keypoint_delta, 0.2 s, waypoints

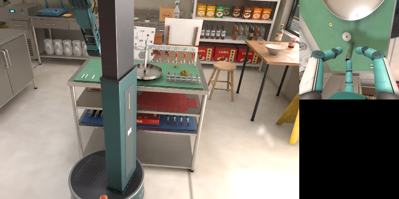R -219 565 1735, 3 99 16, -72 14 -68, 39, tips 0 -28 152, 24 14 152, -24 14 153. Base. Camera 1558, 2 49 87, 100 -4 0

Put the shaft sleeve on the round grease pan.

R462485522501500500512501479t500500500i500500500m501500500 B500500500
